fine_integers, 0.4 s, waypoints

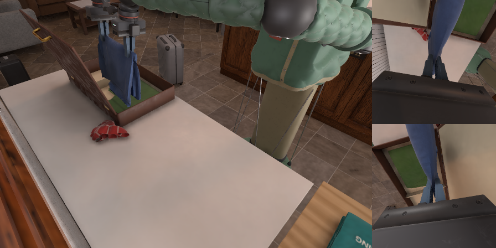R 731 -532 363, 14 3 -99, 99 -1 14, 7. L 735 -338 361, 14 -3 -99, -99 0 -14, 8. Base. Camera 1146 393 736, -52 -53 -67, -72 69 1
73138,-53202,36305,21687,21555,1882,727,73478,-33840,36097,-21580,21672,-1843,754,0,0,0

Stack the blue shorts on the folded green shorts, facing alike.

74092,-64355,32450,21667,21543,1860,463,74387,-45059,32098,-21581,21672,-1898,420,5,4,0
